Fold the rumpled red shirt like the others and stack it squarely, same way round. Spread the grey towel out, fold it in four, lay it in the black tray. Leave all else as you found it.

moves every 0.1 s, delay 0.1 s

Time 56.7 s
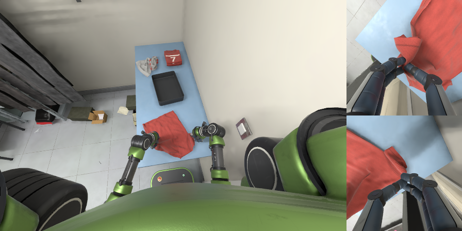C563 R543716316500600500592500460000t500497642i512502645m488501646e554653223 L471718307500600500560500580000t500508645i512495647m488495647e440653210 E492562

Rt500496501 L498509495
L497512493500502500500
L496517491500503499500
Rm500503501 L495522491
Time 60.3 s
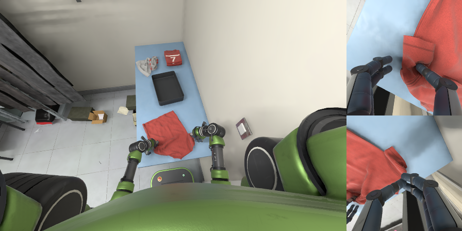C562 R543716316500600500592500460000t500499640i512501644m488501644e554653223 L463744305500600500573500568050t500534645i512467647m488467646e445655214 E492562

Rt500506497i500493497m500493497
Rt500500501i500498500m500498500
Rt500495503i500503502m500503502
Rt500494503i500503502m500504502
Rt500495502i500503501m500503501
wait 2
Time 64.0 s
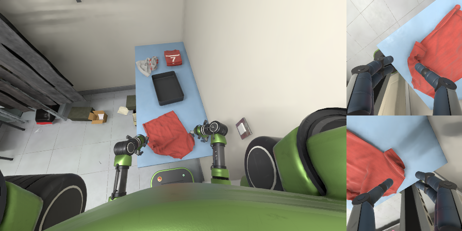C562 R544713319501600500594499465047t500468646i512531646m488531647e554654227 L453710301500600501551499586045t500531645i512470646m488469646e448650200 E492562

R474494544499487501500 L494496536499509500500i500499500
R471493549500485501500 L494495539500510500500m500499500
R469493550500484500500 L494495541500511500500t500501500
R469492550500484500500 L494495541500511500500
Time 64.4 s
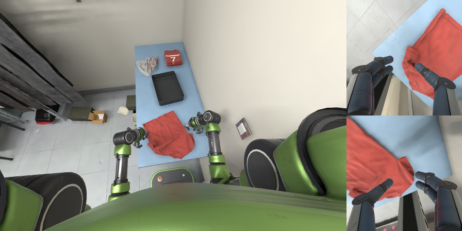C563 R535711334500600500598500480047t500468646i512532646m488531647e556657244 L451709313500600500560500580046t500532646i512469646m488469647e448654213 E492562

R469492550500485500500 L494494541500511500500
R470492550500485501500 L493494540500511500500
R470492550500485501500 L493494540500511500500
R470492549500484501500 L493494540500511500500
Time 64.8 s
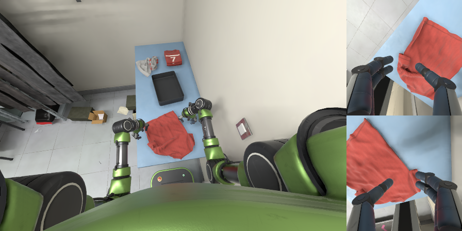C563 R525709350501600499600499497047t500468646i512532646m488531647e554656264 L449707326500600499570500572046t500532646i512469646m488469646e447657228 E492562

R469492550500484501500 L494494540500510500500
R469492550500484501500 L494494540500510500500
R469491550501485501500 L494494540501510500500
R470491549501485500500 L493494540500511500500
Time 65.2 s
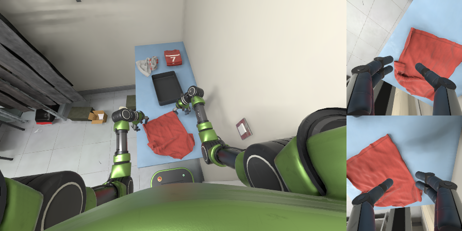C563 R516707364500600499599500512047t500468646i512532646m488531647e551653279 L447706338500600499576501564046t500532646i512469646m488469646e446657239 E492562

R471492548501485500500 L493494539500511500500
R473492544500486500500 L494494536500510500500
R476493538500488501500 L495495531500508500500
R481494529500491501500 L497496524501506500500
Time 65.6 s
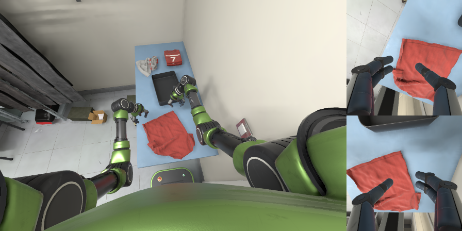C563 R506705381500600499595500530047t500468646i512532646m488531647e543640302 L445704351500600499584501554046t500532646i512469646m488469646e443654256 E492562

R486495521501493501500 L498497517501505500500
R493496512 L499497509
R497497505501498500500
hold
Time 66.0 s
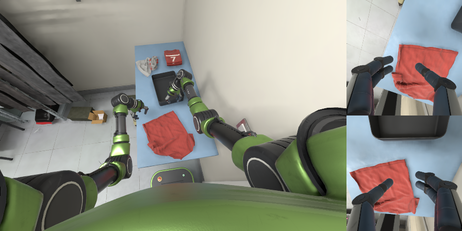C563 R503703386500600500593501536047t500468646i512532646m488531647e541634310 L444704356500600500586500550046t500532646i512469646m488469646e443653261 E492562

hold
hold
hold
R501503499e500502503 L501503499e500503503
R501510499e500508503 L501510499e500510503
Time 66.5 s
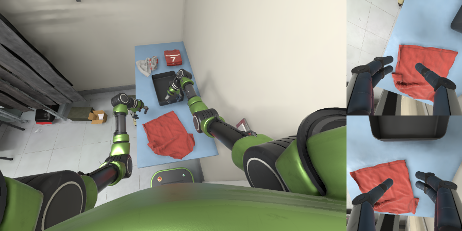C563 R503704387500600500593500536047t500468646i512532646m488531647e541634310 L444704356500600500586500550046t500532646i512469646m488469646e442653262 E492562

R501519498e500517503 L501519499e500518503
R500527499e499522503 L500527499e500524503
R500532499e499524504 L500532499e500527503
R500531499e499525504 L500531499e500527502
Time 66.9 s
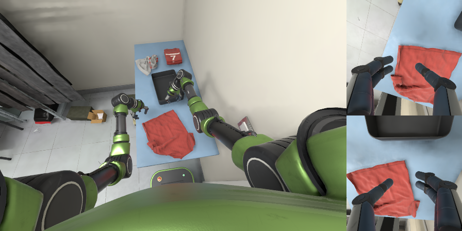C563 R503704387500600500593500536047t500468646i512532646m488531647e541633310 L444704356500600500586500550046t500532646i512469646m488469646e442652262 E492562

R500529499e499525503 L500529499e500527502
R500527498e500525503 L500528499e500527502
R501527498e500525502 L500527499e500527503
R501525498e500525502 L501526499e500527503
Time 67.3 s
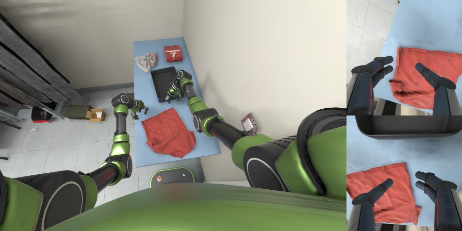C563 R503705387500600500593500536047t500468646i512532646m488531647e541634310 L444706356500600500586500550046t500532646i512469646m488469646e443653262 E492562

R501525499e500525502 L501525499e500527503
R500525499e500525503 L501526499e500527503
R500525499e499525503 L500526499e500527502
R500522499e500526502 L500522499e500527503
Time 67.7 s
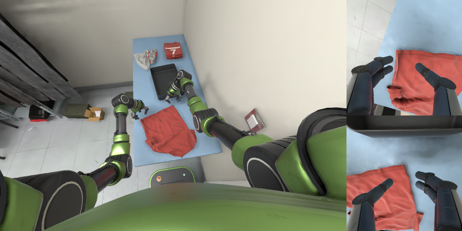C563 R503705387500600500593500536047t500468646i512532646m488531647e541633310 L444705356500600500586500550046t500532646i512469646m488469646e443652262 E492562

R500514499e500521501 L500514499e500521503
hold
hold
hold
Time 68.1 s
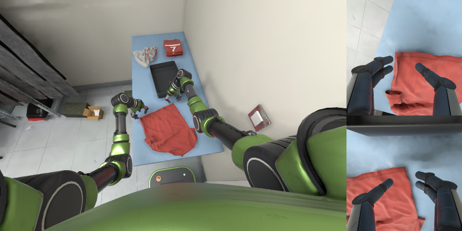C563 R502703387500600500593500536047t500468646i512532646m488531647e541634310 L444703356500600500586500550046t500532646i512469646m488469646e443653262 E492562

hold
R501502498 L499502496
R500504497 L498505493
R500509496 L497509489
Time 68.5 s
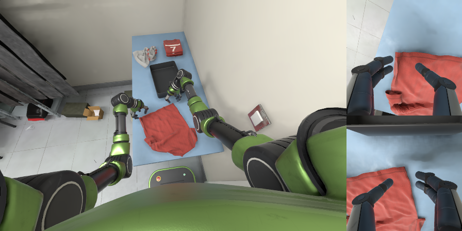C563 R503704387500600500593500536047t500468646i512532646m488531647e541634310 L444704356500600500586500550046t500532646i512469646m488469646e442653262 E492562

R500512495 L496512487
R500515495 L496515487
R500518495 L497517489
R500520496 L498520492
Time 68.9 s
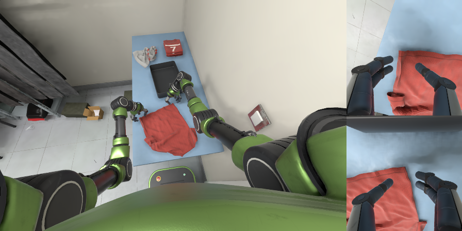C563 R502708386500600500593500536047t500468646i512532646m488531647e541635310 L443708352500600500586500550046t500532646i512469646m488469646e443654258 E492562

R500520497 L499520496
R500517499 L500517498
R500513499 L500514498
R500508499 L500508499
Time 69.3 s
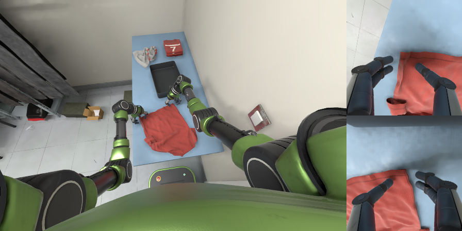C563 R502715385500600500593500536047t500468646i512532646m488531647e540633312 L443715351500600500586500550046t500532646i512469646m488469646e443654257 E492562

hold
hold
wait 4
R501498498
hold
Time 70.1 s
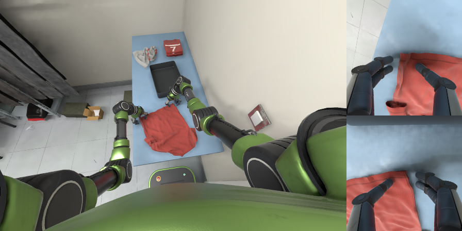C563 R502716385500600500593500536047t500468646i512532646m488531647e540633312 L443716351500600500586500550046t500532646i512469646m488469646e443654257 E492562

hold
hold
hold
R500500499 L501500499
R500501499 L501501499
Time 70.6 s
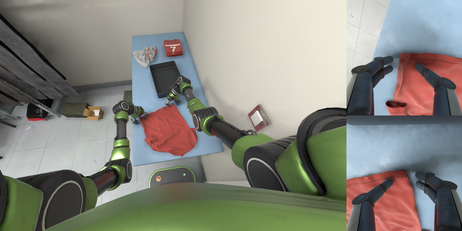C563 R502716385500600500593500536047t500468646i512532646m488531647e540633312 L443716351500600500586500550046t500532646i512469646m488469646e443654257 E492562

R500502499 L501502499
R501503499 L500502499
R501503499
R501503499 L500501499
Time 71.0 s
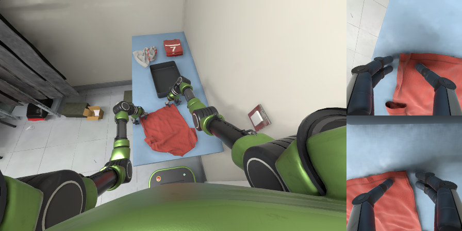C563 R502717385500600500593500536047t500468646i512532646m488531647e540632312 L443716351500600500586500550046t500532646i512469646m488469646e443654257 E492562

R500503499
L500501499
L500501499
Rt500499500
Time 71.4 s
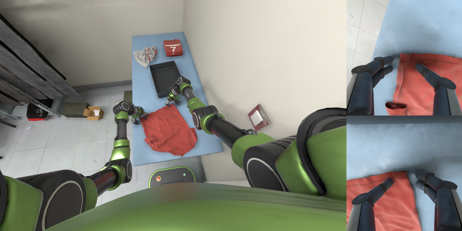C563 R502717386499600500593501536046t500468645i512532646m488531647e540632314 L443717351500600500586500550047t500532646i512469646m488469646e443654257 E492562

L500501500
Lt500500499
R501501498
L500501499
Lt500501500
Rt500499501
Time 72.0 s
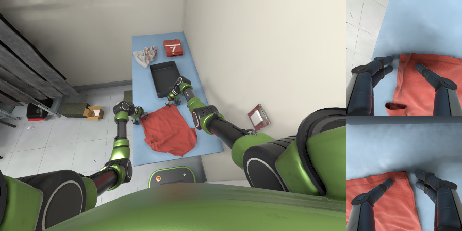C563 R502717385499600500593501536047t500468645i512532646m488531647e540632313 L442717351500600500586500550047t500532645i512469646m488469646e443654257 E492562

Rt500503501i500496500m500496500 Lt500497501i500504500m500504500
Rt500504500i500495500m500495500 Lt500496501i500505500m500505500
Rt500505500m500495500
Rt500505500i500495500m500495500 Lt500495500i500505500m500505500
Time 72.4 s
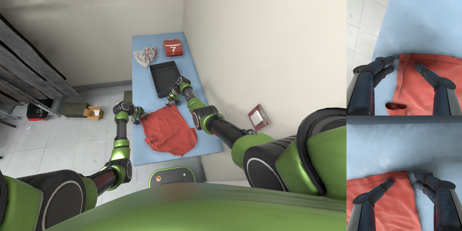C563 R502717385499600500593501536040t500470645i512527646m488527647e540632313 L442717351500600500586500550040t500530646i512473646m488473646e443654257 E492562

Rt500505500i500495500m500495500 Lt500495500i500505500m500505500
Rt500505500m500495500 Lt500495500m500505500
Rt500505500i500496500m500495500 Lt500495500i500505500m500505500
Rt500505500i500496500m500495500 Lt500495500i500504500m500505500
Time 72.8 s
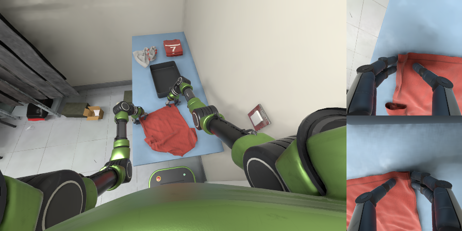C563 R502717385499600500593501536030t500475645i512523646m488521647e540632313 L442717351500600500586500550030t500525646i512478646m488478646e443654257 E492562

R501502499t500505500i500496500m500495500 Lt500495500i500504500m500505500
Rt500505500i500496500m500495500 Lt500495500i500504500m500505500
R502503499t500505500i500496500m500495500 L500502499t500495500i500504500m500505500
R502503498t500505500i500496500m500495500 Lt500494500i500504500m500505500
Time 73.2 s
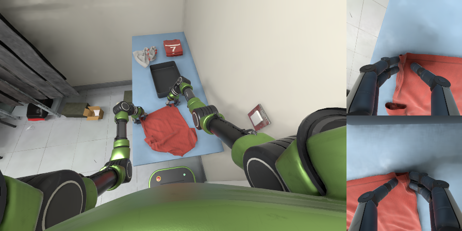C563 R502717386499600500593501536022t500479645i512518646m488516647e540632313 L443717351500600500586500550022t500522646i512482646m488483646e443654257 E492562

R502502498t500499500i500496500m500495500 Lt500494500i500504500m500505500
Rt500499500i500496500m500495500 Lt500500499i500504500m500505500
R502503498i500496500m500495500 Li500505500m500505500
Ri500496500m500495500 Lt500501500i500505500m500505500
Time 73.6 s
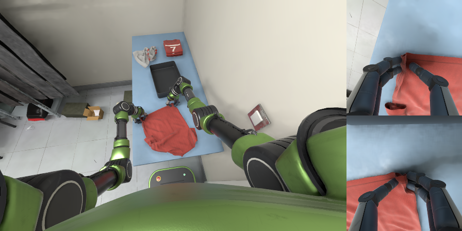C563 R502717386499600500593501536015t500479645i512513646m488510647e540632313 L442717351500600500586500550014t500520645i512487646m488490647e442654257 E492562

Ri500495500m500494500 L500502498i500505500m500505500
Ri500495500m500494500 Lt500501501i500505500m500505500
Ri500495500m500494499 Lt500501500i500505500m500505500
Ri500495500m500495499 Li500505500m500505500
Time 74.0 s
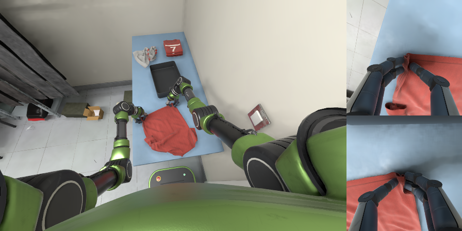C563 R502717386499600500593501536010t500479645i512508647m488504647e540632313 L443717352500600500586500550009t500520645i512492647m488495647e443654258 E492562

R501503498500499499500i500495500 Li500505500m500505500
Ri500495500m500498500 Li500505500
R501502498i500497500m500501500 Lt500490497i500508496m500508496
Rt500511496i500493496m500492496 Lt500478491i500515491m500516491
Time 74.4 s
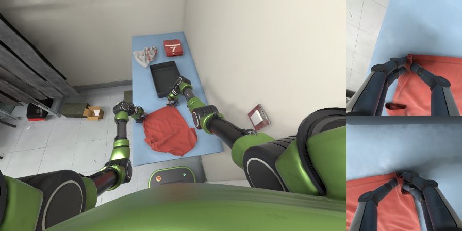C563 R502717386499600500593501537005t500479645i512503647m488501646e540631314 L443717351500600500586500551003t500520645i512499646m488500646e443654258 E492562

Rt500522491i500485491m500484491 Lt500470485i500520487m500521486
Rt500529485i500480487m500479487 L500502499
R502502498t500526487i500483490 Li500516490m500519488
Lt500475487
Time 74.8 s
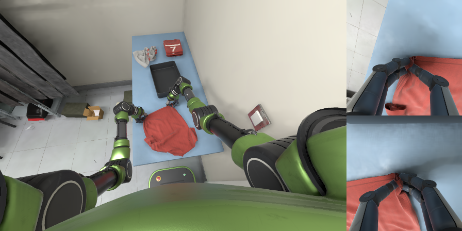C563 R502717385500600500593501537000t500484643i512498644m488498645e540631313 L443717351500600500586500550000t500516643i512503643m488502645e443654257 E492562

R502502499m500481489
L500502499
R501503499
hold
hold
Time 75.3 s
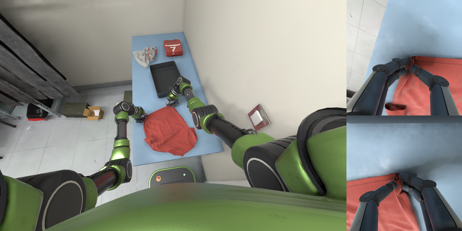C563 R502717386499600500593501537000t500484643i512498644m488498645e539631314 L443717352500600500586500550000t500516643i512503643m488502645e443654258 E492562

R502502499 L500503499
hold
L500502499
hold
hold
R501503499
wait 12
R502498497500501499500 L501498498
R503493496500502499500 L501492498
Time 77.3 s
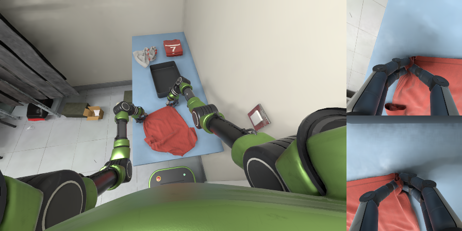C563 R502717386499600500593501537000t500484643i512498644m488498645e539631314 L443717352500600500586500550000t500516643i512503643m488502645e443654258 E492562

R504484494501503499500 L503484497
R504475492501504499500 L504475497
R505467488501505500500 L507467497
R506461485501506500500 L508461497
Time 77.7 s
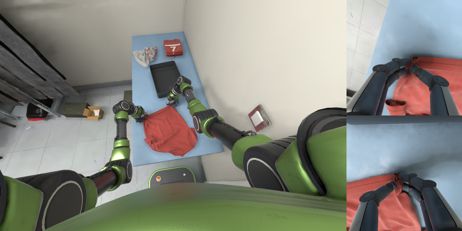C563 R503713383500600500594500534000t500484643i512498644m488498645e541637306 L444712350500600500586500550000t500516643i512503643m488502645e443655256 E492562

R509459484501509500500 L510459498500499500500
R512458484502511500500 L511458499502498500500
R516459484502512501500 L513459500503498500500
R519460484503513501500 L514460500503498500500
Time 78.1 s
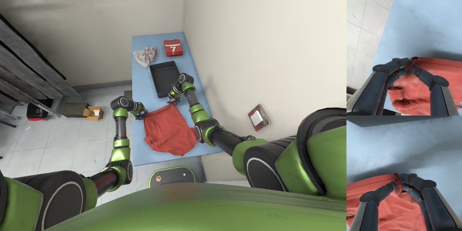C563 R506700379500600502597499524000t500485643i512498644m488498645e545644297 L447699351500600501586500551000t500516643i512503643m488502645e444655255 E492562

R521461484503513501500 L515461500503498500500
R522462485503513501500 L516462501503498500500
R523462486503513501500 L516462502503498501500
R522461486503512501500 L515461503504498501500
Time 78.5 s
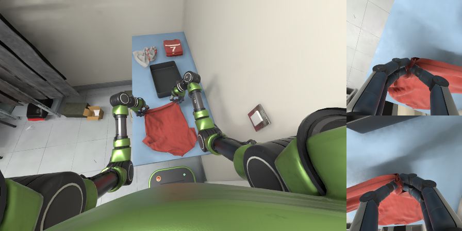C563 R512687375499600506599500510000t500485643i512498644m488498645e548649289 L451687351499600505585498553000t500516643i512503643m488502645e445655256 E492562

R521460487504512501500 L515460503504497500500
R519459487505513502500 L514459503505496500500
R518458488505513502500 L513458503506494500500
R516458488505513503500 L513457503506494500500
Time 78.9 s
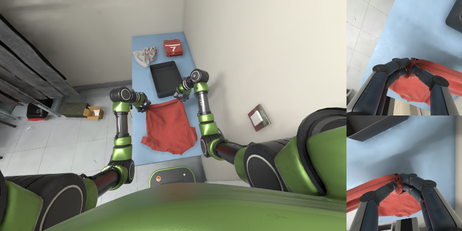C563 R518676371499599510600501498000t500485643i512498644m488498645e550650285 L455676352499600509583496556000t500516643i512503643m488502645e445654258 E492562

R516457490506513503500 L513457503507494500500
R515457490506513503500 L513457504507494500500
R515457490506513503500 L513457504507493500500
R514457490506513503500 L512457504506493500500
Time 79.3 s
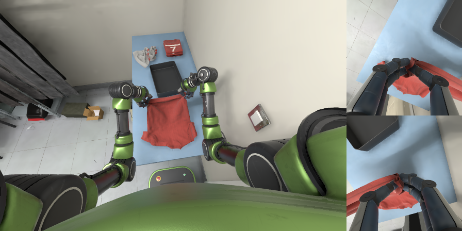C563 R524660368497598518598506482000t500485643i512498644m488498645e552652282 L460661354497599517579492561000t500516643i512503643m488502645e447653261 E492562

R512461492505512503500 L511460504506494500500
R510466493505510502500 L510466503505495500500
R507473495504508502500 L508473502504496500500
R505479496503506501500 L505480501503497500500
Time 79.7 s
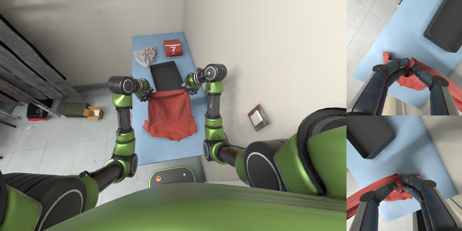C563 R528648366497597524595511470000t500485643i512498644m488498645e553652282 L464648356496597523574487566000t500516643i512503643m488502645e449652266 E492562

R503487497 L503487500
hold
hold
R500499499
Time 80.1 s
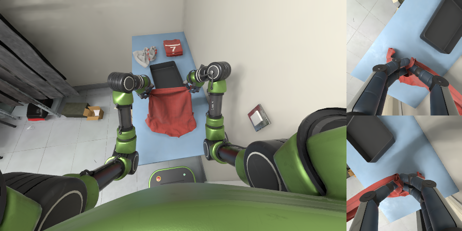C563 R529644365497597526593512466000t500485643i512498644m488498645e553652282 L465644356496597525573486567000t500516643i512503643m488502645e449651267 E492562

hold
hold
hold
hold
hold
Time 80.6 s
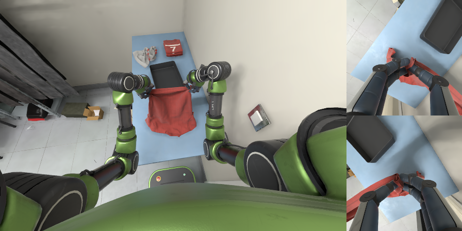C563 R529644365497597526593512466000t500485643i512498644m488498645e553652282 L465644356496597525573486567000t500516643i512503643m488502645e449651267 E492562

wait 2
R500497499 L500497498
R500491499e500492500 L500491498e500492500
R500483499e500483500 L500483498e500483500
R500474499e500475501 L499474499e500475500
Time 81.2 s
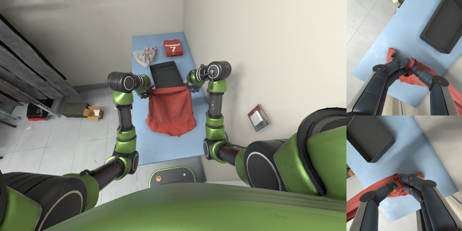C563 R529644365497597526593512466000t500485643i512498644m488498645e553651283 L465644356496597525573486567000t500516643i512503643m488502645e449651267 E492562

R500467498e500471503 L499467498e500471503
R500465498e500470504 L499466498e500470504
R500466498e500470504 L500466499e500470504
R500470499e500471502 L500469499e500471502
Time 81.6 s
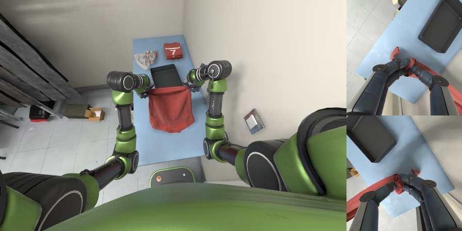C563 R529642365497597526593512466000t500485643i512498644m488498645e553651284 L465643356496597525573486567000t500516643i512503643m488502645e449651268 E492562

R500471499e500472501 L500471499e500472501
R500473499e500472500 L500473499e500472500
R500472499e500472500 L500473499e500472499
R500471499e500471500 L500471499e500471500
